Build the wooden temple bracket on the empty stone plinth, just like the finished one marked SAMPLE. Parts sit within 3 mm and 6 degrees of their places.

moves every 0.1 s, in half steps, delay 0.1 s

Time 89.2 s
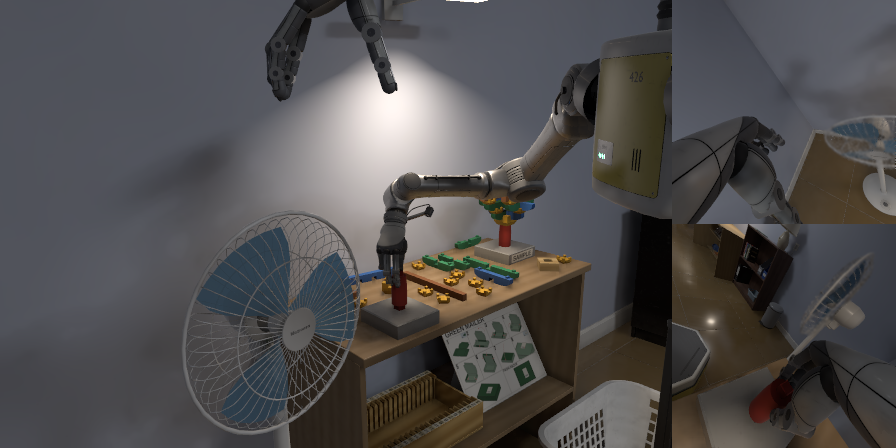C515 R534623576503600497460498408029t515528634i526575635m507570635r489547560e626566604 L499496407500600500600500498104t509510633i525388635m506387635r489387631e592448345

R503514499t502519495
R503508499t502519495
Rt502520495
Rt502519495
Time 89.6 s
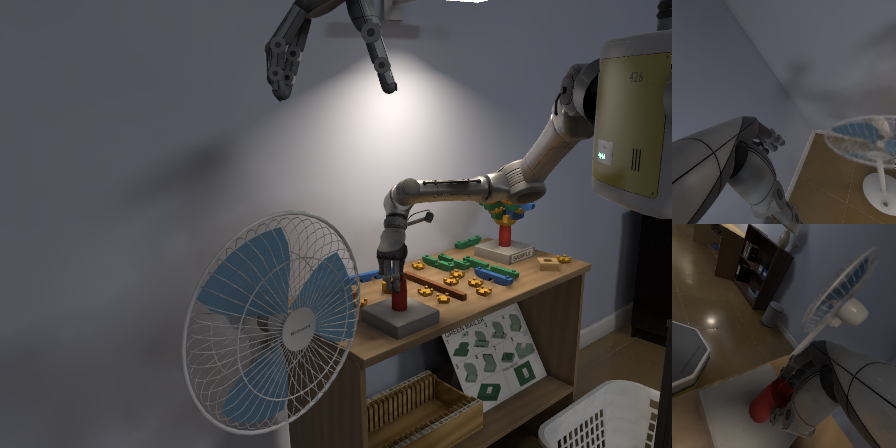C515 R534627576503600497460498408029t515528634i526575635m507570635r489547560e626567603 L499496407500600500600500498104t509510633i525388635m506387635r489387631e592448345

Rt502519495
Rt502519495
R501500498t501515496i498488497m500497499
Rt500505499i499496499m500499500
Rt500499500i500501500m500501500
hold
Ri500501500m500501500
Rt500499500m500501500
Rt500497500i500503500m500503500
R503498499t499493500i500506500m500509500r500499503
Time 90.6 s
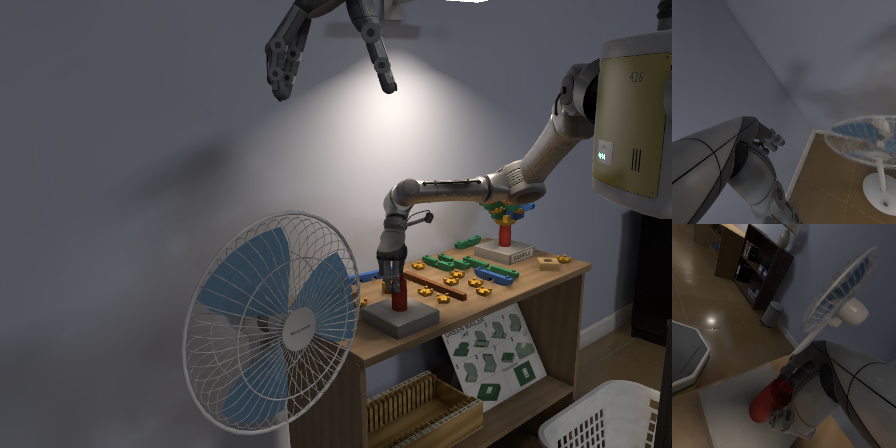C515 R534627576503600497460498408033t514526634i526578636m507572635r489547560e626567603 L499497407500600500600500498104t509510633i525388635m506387635r489387631e592448345

Rt499491500i500509500m500512500r500499506
Rt498490500i499510500m500513501r500499506
Rt498490500i499510500m500512501r500499506
Rm500508500r500498505
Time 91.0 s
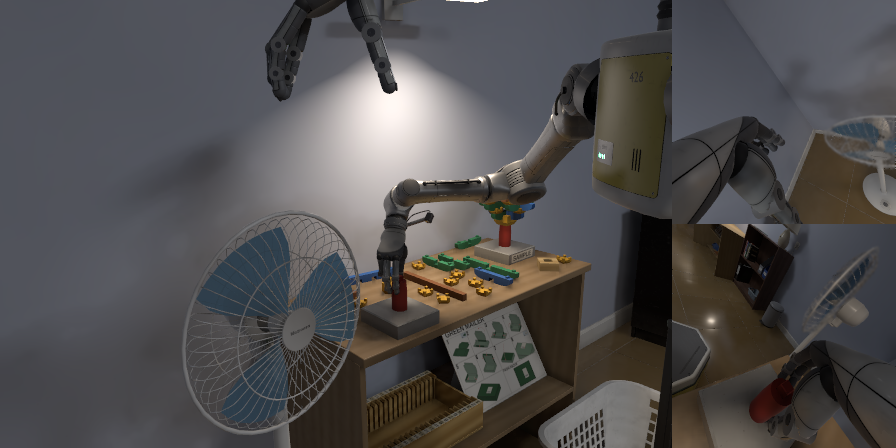C515 R534627576503600497460498408052t513517634i526587636m507584635r489546566e626567603 L499496407500600500600500498104t509510633i525388635m506387635r489387631e592448345

Ri500502500
Rr500499502
R503496499
R503486499
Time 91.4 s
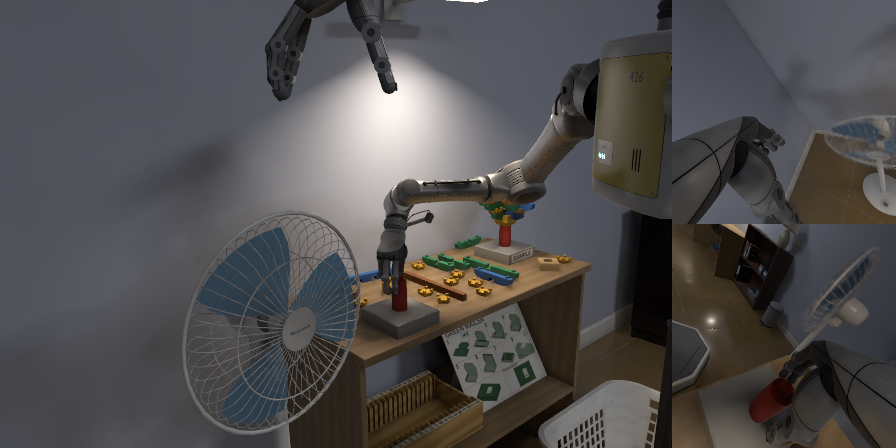C515 R534627576503600497460498408066t512510634i525592636m507592635r489543571e626567603 L499496407500600500600500498104t509510633i525388635m506387635r489387631e592448345

R502472501
R499454511
R498442526501498503500
R500448558504496506500
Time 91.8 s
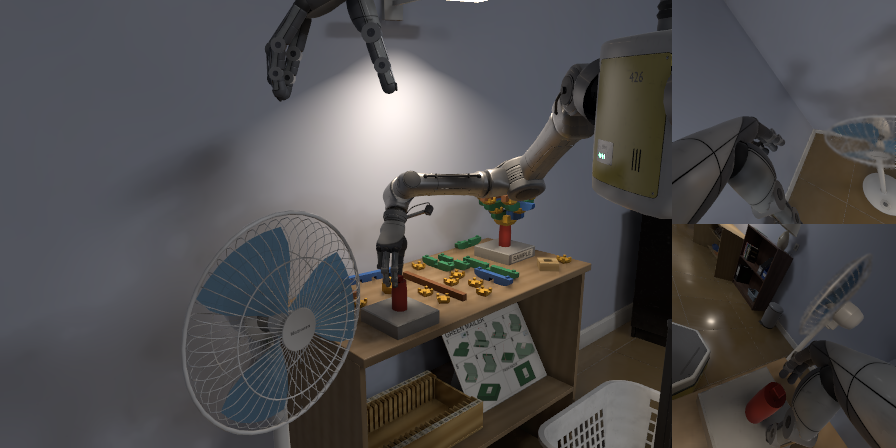C515 R534620578502600497460498408066t512510634i525592636m507592635r489543571e626565605 L499497406500600500600500498104t509510633i525388635m506387635r489387631e592448345

R504464589506494510500
R511486606507494513500
R515506608506494514500
R512530605507496513500
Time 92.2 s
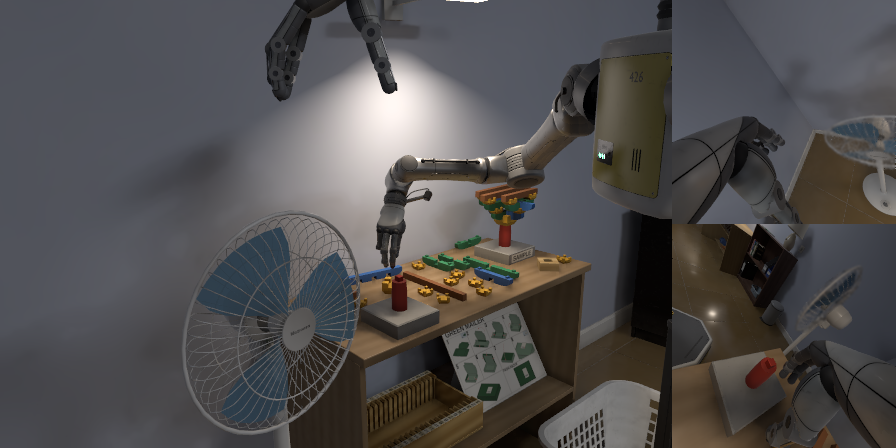C515 R534615597494600501464499407066t512510634i525592636m507592635r489543571e628557610 L499496407500600500600500498104t509510633i525388635m506387635r489387631e592448345

R502548597507496513500
R500562589507494513500
R502568581507494513500
R505564570506496510500
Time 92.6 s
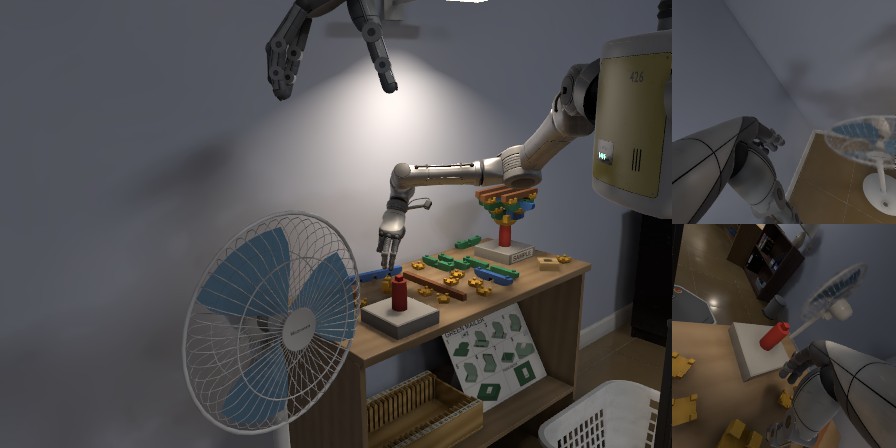C515 R535626618485599504468499405066t512510634i525592636m507592635r489543571e627558610 L499496407500600500600500498104t509510633i525388635m506387635r489387631e592448345

R506556555505498507500
R506544537
R503532521
R503516508
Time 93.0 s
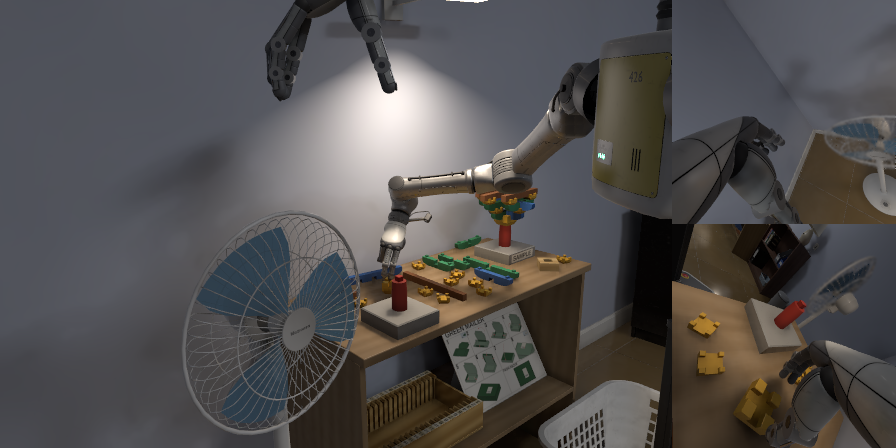C515 R535637629480598506469499405066t512510634i525592636m507592635r489543571e620560608 L499496407500600500600500498104t509510633i525388635m506387635r489387631e592448345

hold
hold
hold
R501498498
hold
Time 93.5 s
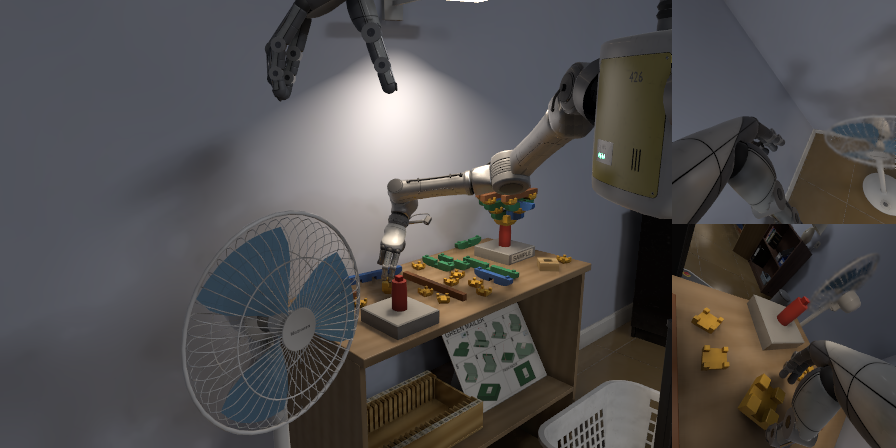C515 R535638629480598506469500405066t512510634i525592636m507592635r489543571e618560607 L499496407500600500600500498104t509510633i525388635m506387635r489387631e592448345

hold
hold
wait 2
R503504499
R503514499502498501500
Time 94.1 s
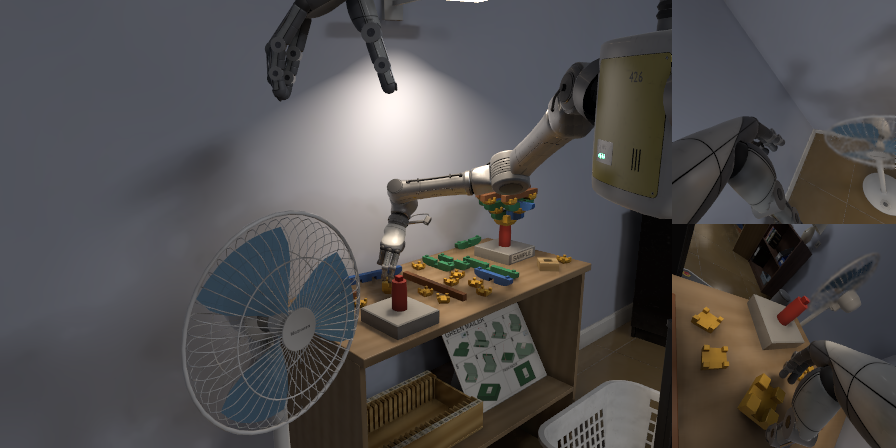C515 R535638629481598506469500405066t512510634i525592636m507592635r489543571e618561607 L499496407500600500600500498104t509510633i525388635m506387635r489387631e592448345

R501522498
R501526498
R501526498
R501526498
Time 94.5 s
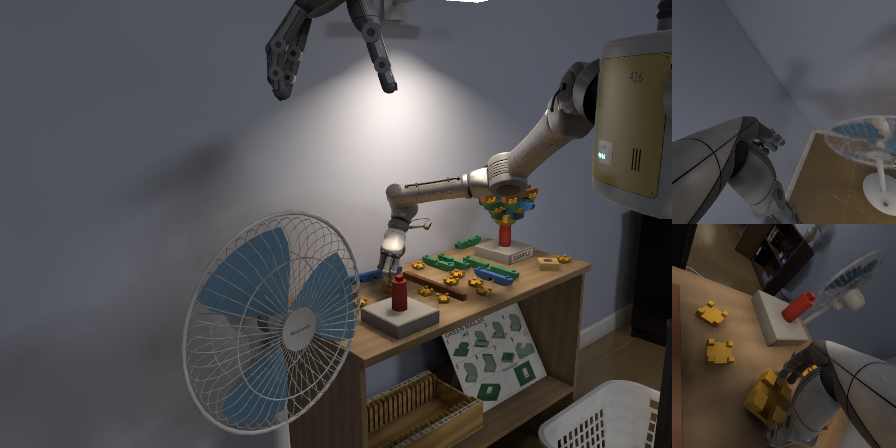C515 R535643630480598507470501405066t512510634i525592636m507592635r489543571e615562605 L499496407500600500600500498104t509510633i525388635m506387635r489387631e592448345

R501518498500500500500
R502510496
hold
hold
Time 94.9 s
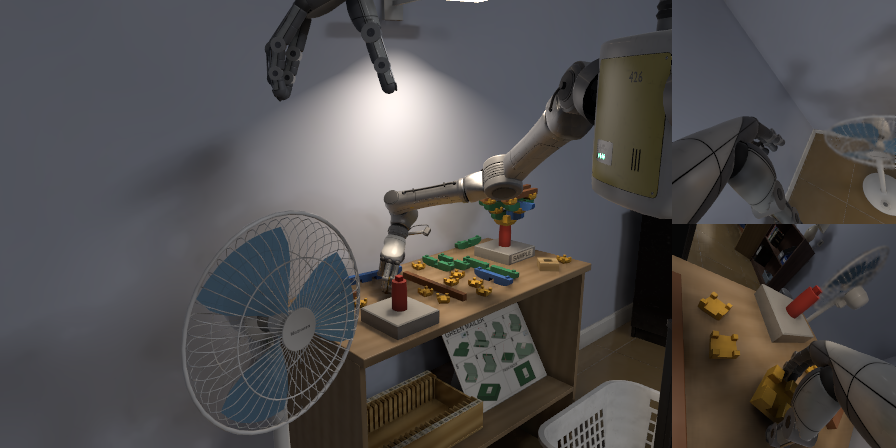C515 R535648630480598506470500405066t512510634i525592636m507592635r489543571e612563604 L499496407500600500600500498104t509510633i525388635m506387635r489387631e592448345

hold
R503498499
Rt500501500i500499500m500498500
Rt501504500i500496500m500495500
hold
Rt501504500i500496500m500495500
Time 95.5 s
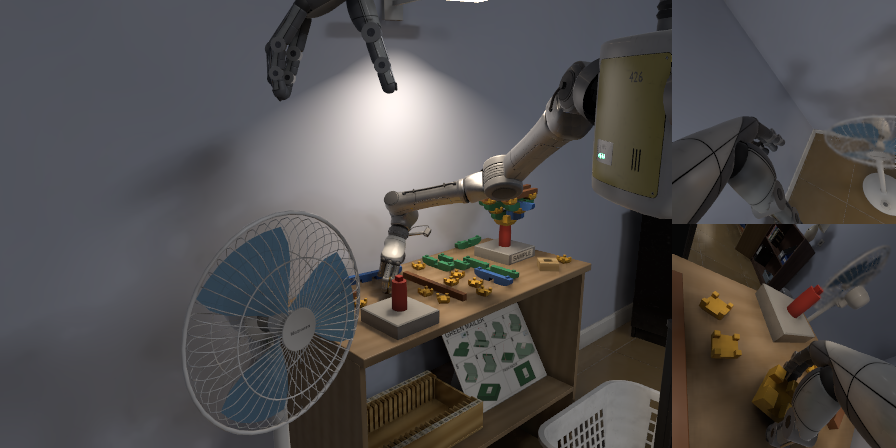C515 R535648630480598507470500405063t512511634i525591636m507590635r489543571e612563603 L499496407500600500600500498104t509510633i525388635m506387635r489387631e592448345

Rt501504500i500495500m500495500
Rt501504500i500495500m500495500
Rt501504500i500495500m500499500
Rt500501500i500499500
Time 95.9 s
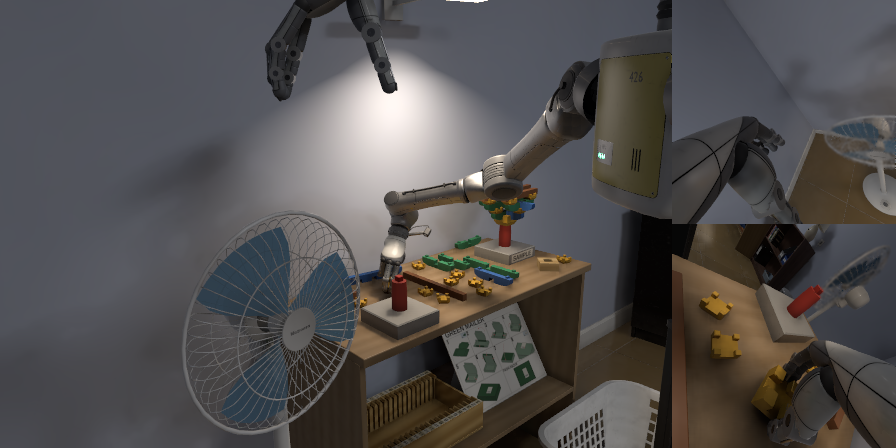C515 R535648630480598507470500405054t513515634i525585636m507585635r489543571e612563603 L499496407500600500600500498104t509510633i525388635m506387635r489387631e592448345

Rt500509499i500497499m500496499r500500499
Rt501517498i499493499m500491498r500500497
R501494498t502522496i499489498m500489497
R502480496t501521496r500500497
R502464492500504500500t501522496i499488498m499488497r500500497
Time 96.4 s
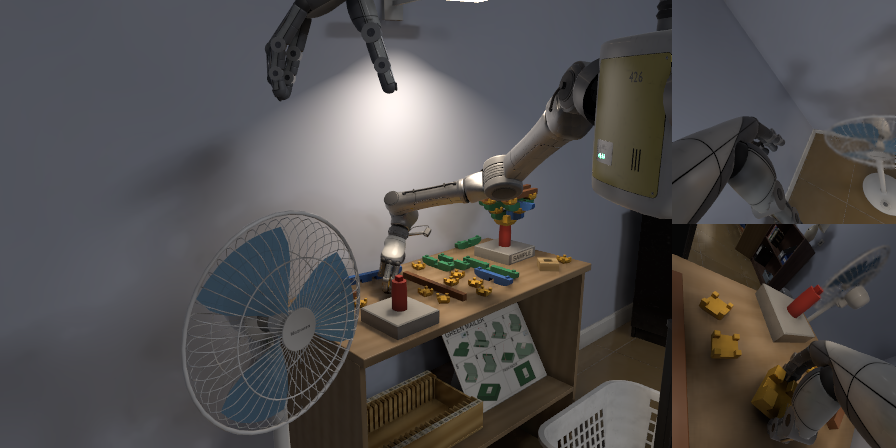C515 R535648630480598507470500405051t513517634i525584635m507584635r489543569e612563604 L499496407500600500600500498104t509510633i525388635m506387635r489387631e592448345

R500448473500512500500t501522496r500500497
R497434452500522500500t501522496r500500497
R498424432500530500500t501522496r500501497
R498418420499534502500t501522496r500501497
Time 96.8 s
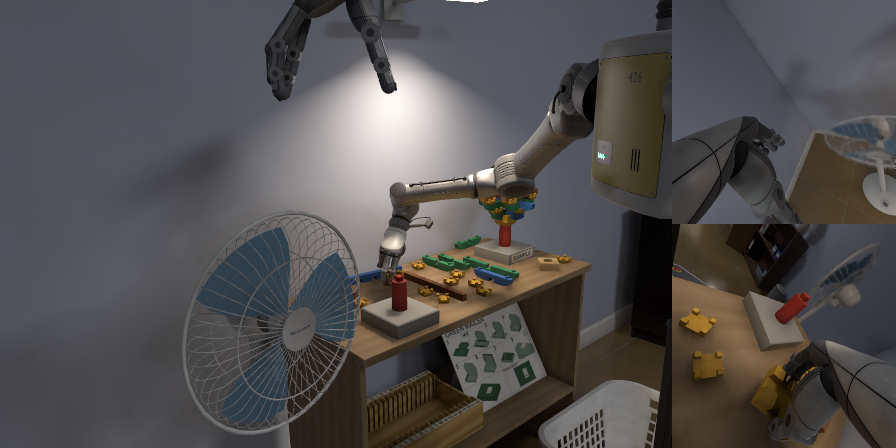C515 R534638625482598509462501408050t513517634i526584635m506583635r489544565e624563606 L499496407500600500600500498104t509510633i525388635m506387635r489387631e592448345

R495414417499536502500t501522496r500501497
R493416416499536502500t501522496r500501498
R491418415499536502500t501522496e538514488
R493424411499536502500t501522496r500502499
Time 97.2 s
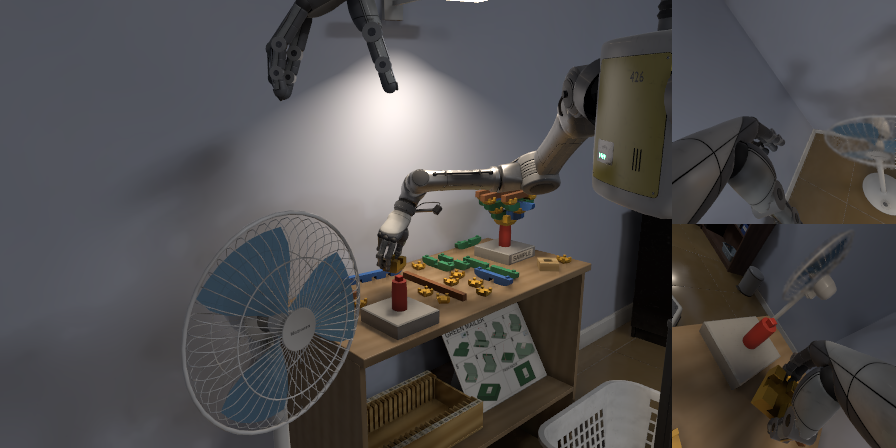C515 R534621608484598514440502420050t513517634i525584635m506583635r489545561e639562608 L499496407500600500600500498104t509510633i525388635m506387635r489387631e592448346

R498440405499536502500t501522496
R504462399499532502500t501522496
R507482405499522502500t501522496
R508498421t501522496e498544459
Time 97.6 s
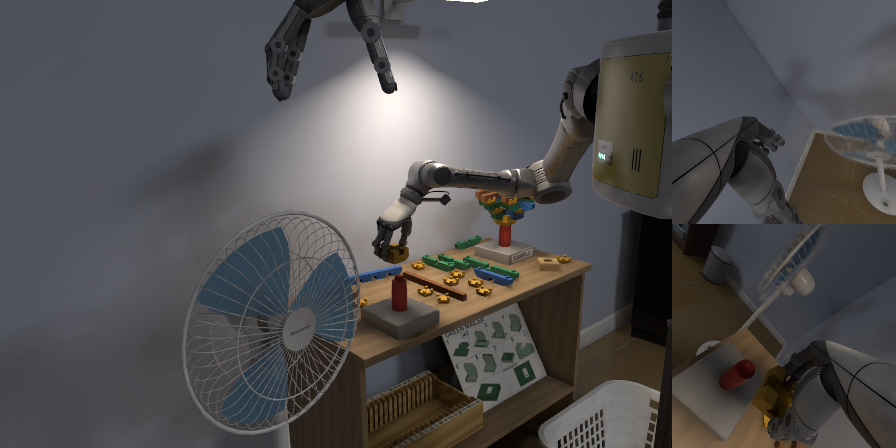C515 R533609589488598517421501438050t513517634i525584635m506583635r489547560e644569602 L499496407500600500600500498104t509510633i525388635m506387635r489387631e592448346

R508514448t501522496
R507524472t501522496
R504518491t501522496
Rt501522496
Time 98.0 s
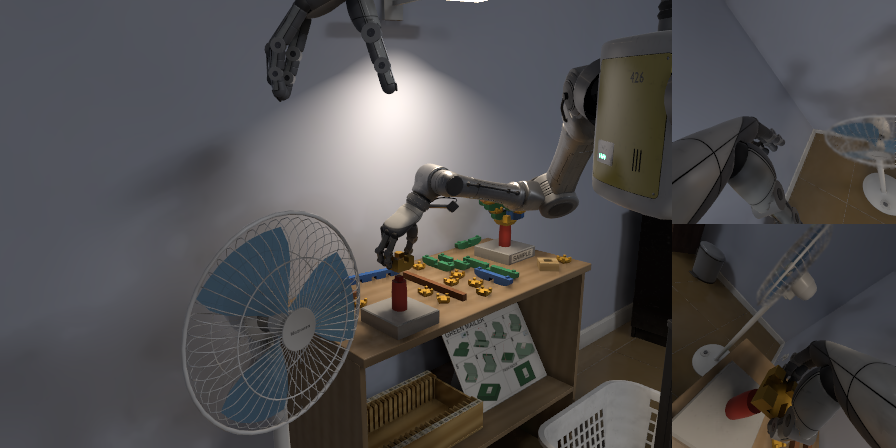C515 R535611577488598518419501442050t513517634i525584635m506583635r489547560e645575595 L499497406500600500600500498104t509510633i525388635m506387635r489387631e592448346

Rt501522496
R503498499t500522496
Rt500522496
Rt500522496
Rt500522496
Rt500522496m500489498
Rt500522496
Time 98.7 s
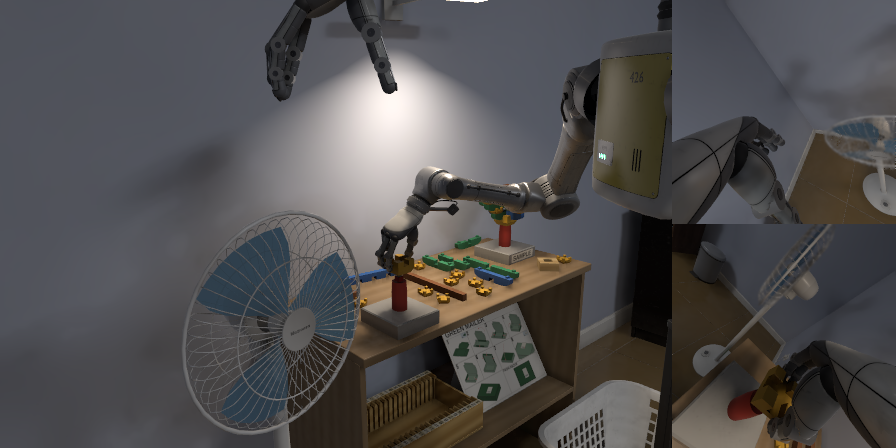C515 R535612577488598517419501441050t513517634i525584635m506583635r489547560e645576595 L499497406500600500600500498104t509510633i525388635m506387635r489387631e592448346

R501504498498500499500t500522496
R501510498t500522496m500488497
R500510500t500522496
R502506501t500522496
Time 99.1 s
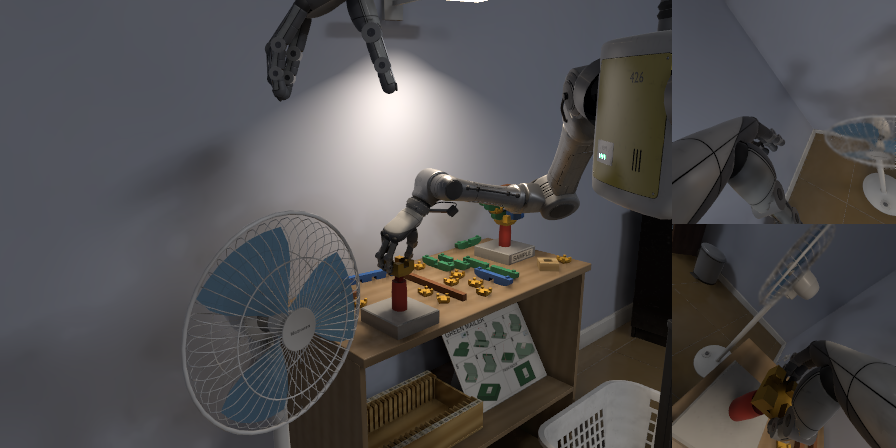C515 R535613576488598517419500441050t513517634i526583635m507583635r489547560e645576594 L499497406500600500600500498104t509510633i525388635m506387635r489387631e592448346

R503504499t500522496
R503508499t500522496
R501514498t500522496
R501516498t500522496
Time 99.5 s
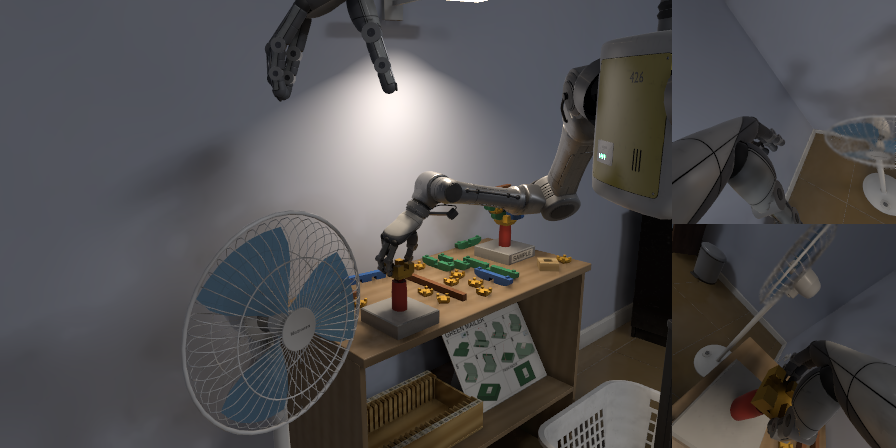C515 R534615577488598517419500441050t513517634i526583635m507583635r489547560e645576594 L499496406500600500600500498104t509510633i525388635m506387635r489387631e592448346

R503512499t500522496
R502508501t500522496
Rt500522496
Rt500522496
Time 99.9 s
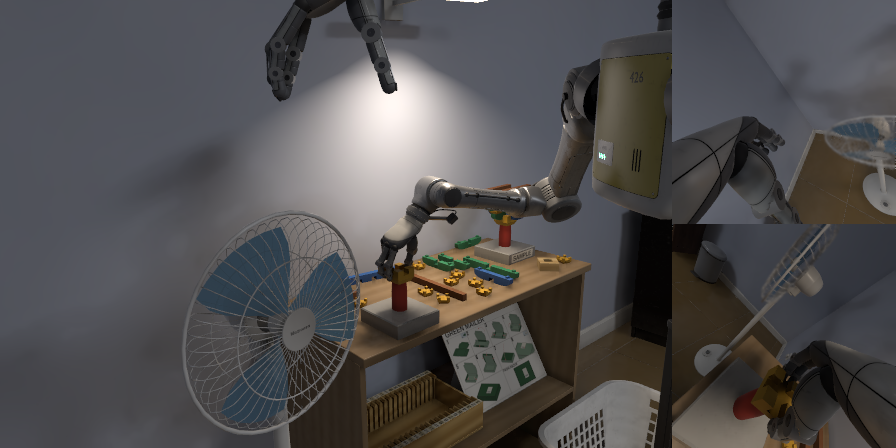C515 R534618577488598517419500441050t513517634i526583635m507583635r489547560e645577593 L499497406500600500600500498104t509510633i525388635m506387635r489387631e592448346

Rt500522496
Rt500522496
Rt500517497i499492499m500491498
Rt500506500i500497500m500497500
Rt500499500i500501500m500501500
hold
R503500499i500501500m500501500
Rt500499500i500501500m500501500
Rt500498500i500503500m500503500
Rt499495500i500505500m500506500r500499503
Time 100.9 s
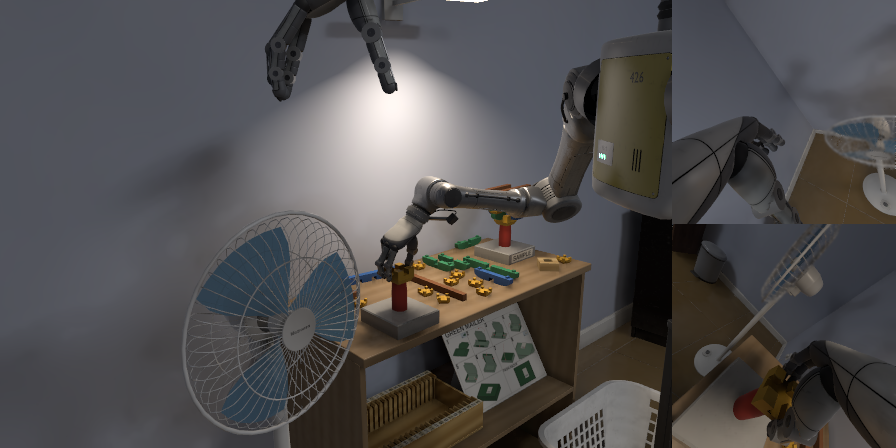C515 R534618577488598517419500441055t513514634i526586635m507586635r489547560e645577593 L499497406500600500600500498104t509510633i525388635m506387635r489387631e592448346

Rt499497500r500499505
Rr500499506
R503496499r500499506
R503486499r500499505
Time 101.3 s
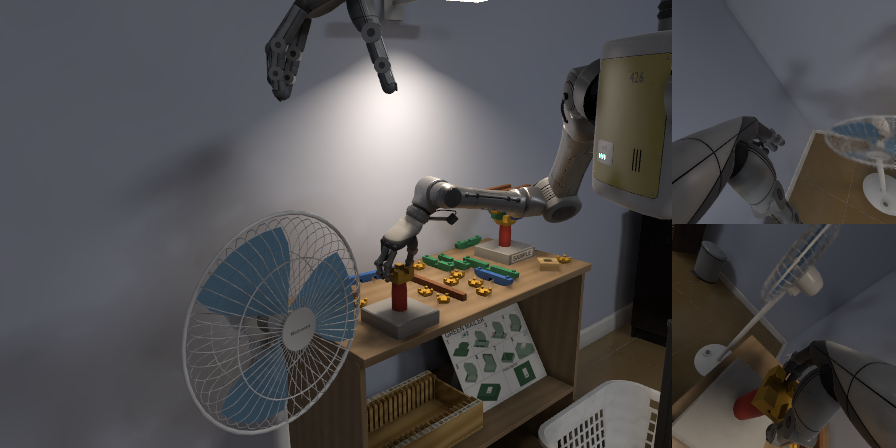C515 R534618577488598517419500441064t512510634i526590635m507591635r489546566e645577593 L499497406500600500600500498104t509510633i525388635m506387635r489387631e592448346

R502474501t500501500r500498504
R497466510500504500500
R490462520498512499500
R478466534496524498500
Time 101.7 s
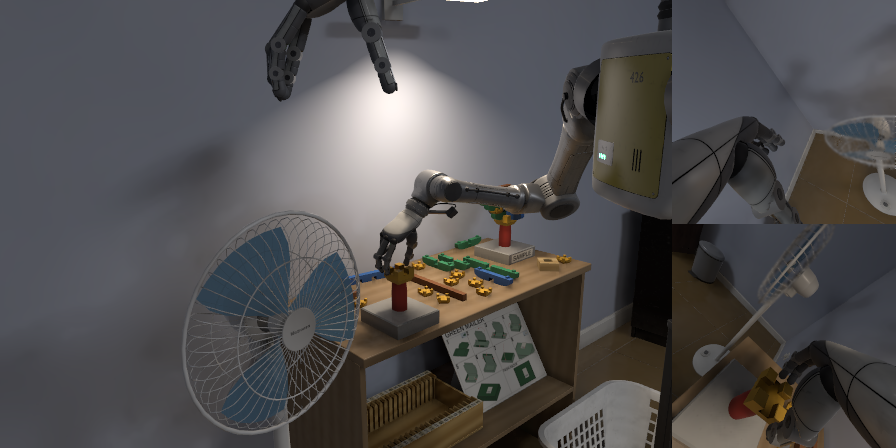C515 R534613578489598517418500443063t512511634i526590635m507591635r489543571e645576594 L499496406500600500600500498104t509510633i525388635m506387635r489387631e592448346

R466472546496532498500
R458478553496536498500
R452482552496536498500
R445486546496536498500
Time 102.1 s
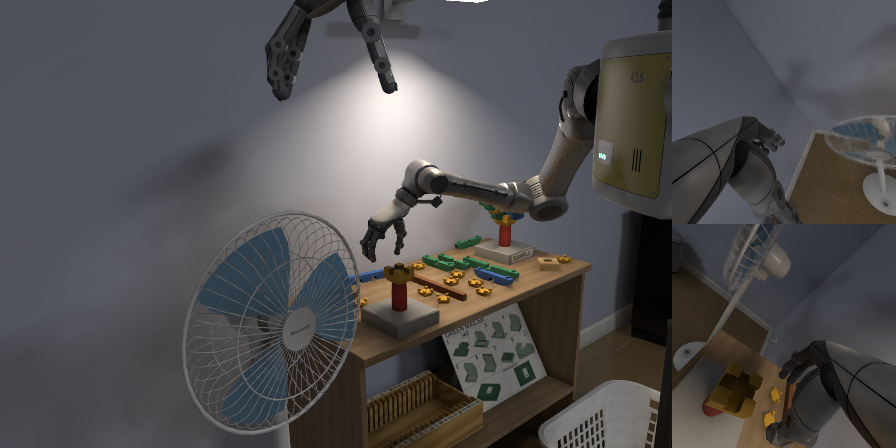C515 R526608588494599515407500464063t512511634i526590635m507591635r489543571e638577594 L499497406500600500600500498104t509510633i525388635m506387635r489387631e592448346

R441492542496538498500e429518476
R437500536497538501500
R436506530497538501500
R437510531497536501500
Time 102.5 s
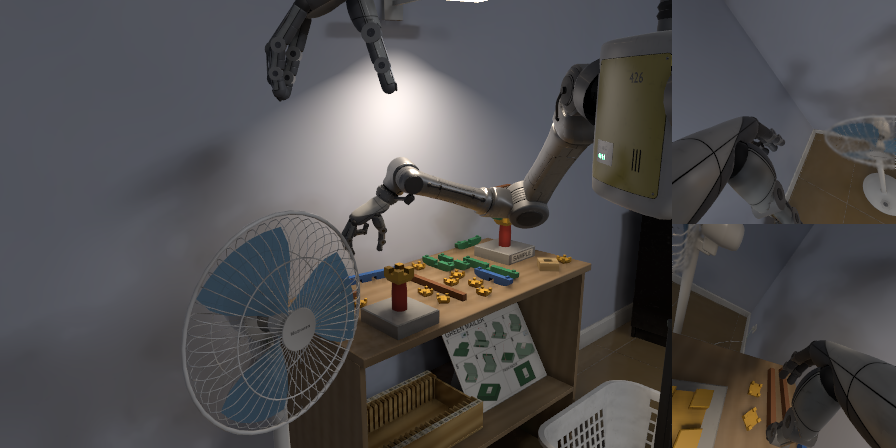C515 R513607596499599513400501490063t512511634i526590635m507591635r489543571e624580590 L499497406500600500600500498104t509510633i525388635m506387635r489387631e592449346

R438514534497536501500
R440520535497538501500
R444526537496538503500
R446532536498536504500
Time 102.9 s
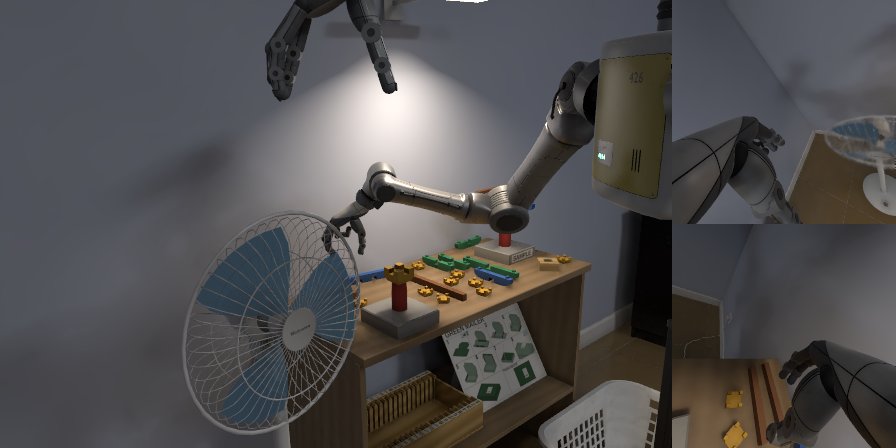C515 R500611603503600508402501517063t512511634i526590635m507591635r489543571e609581584 L499497406500600500600500498104t509510633i525388635m506387635r489387631e592448345

R449536535498536504500
R454540533498538504500
R457544532498538504500
R461552529498538504500
